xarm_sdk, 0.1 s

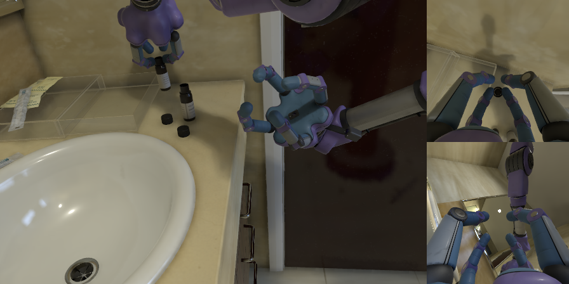R 519 38 909, 0 77 64, 69 -46 55, 60, tips 0 -40 179, 40 0 179, 0 40 179, -40 0 178. L 886 -15 922, 53 -37 -76, 4 -89 46, 27, tips 0 23 179, 23 0 179, 1 -24 180, -24 1 179. Camera 202 471 1161, 62 -58 -53, -72 -68 -11
right.set_servo_cartesian([519.1, 37.6, 908.5, 40.6, -32.0, -148.1])
right.set_gripper_position(262)
right.move_thumb(0.0, -39.8, 178.7)
right.move_index(39.7, -0.3, 178.8)
right.move_middle(-0.1, 40.2, 178.8)
right.move_ring(-39.9, 0.0, 178.4)
left.set_servo_cartesian([885.9, -15.3, 921.9, 149.2, -27.1, 17.6])
left.set_gripper_position(119)
left.move_thumb(0.0, 22.8, 179.0)
left.move_index(23.0, 0.2, 178.8)
left.move_middle(0.6, -24.0, 179.5)
left.move_ring(-23.8, 1.1, 178.8)

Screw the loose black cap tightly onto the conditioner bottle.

right.set_servo_cartesian([519.0, 37.7, 908.6, 40.6, -32.0, -148.1])
right.set_gripper_position(264)
right.move_thumb(0.0, -39.9, 177.9)
right.move_index(39.4, -0.5, 178.3)
right.move_middle(0.0, 40.0, 178.9)
right.move_ring(-40.8, 0.1, 178.5)
left.set_servo_cartesian([883.3, -13.4, 921.9, 149.2, -27.1, 17.6])
left.set_gripper_position(54)
left.move_thumb(0.0, 23.4, 178.3)
left.move_index(23.5, 0.3, 178.5)
left.move_middle(-1.4, -19.1, 176.5)
left.move_ring(-19.9, -1.2, 176.8)
